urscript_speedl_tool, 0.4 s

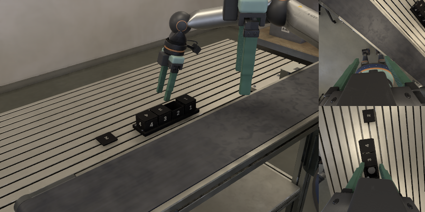R 0 535 997, -24 97 -6, -40 -4 91, 46. L 137 265 553, 0 100 0, 12 0 99, 80. Camera 638, -1 50 86, 100 2 0

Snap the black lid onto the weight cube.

speedl(in_tool([0.104, -0.016, 0.026, -0.28, 0.14, 0.61]), a=5) # right
rq_move(94) # right
speedl(in_tool([0.000, 0.000, 0.000, 0.00, 0.00, 0.00]), a=5) # left
rq_move(0) # left
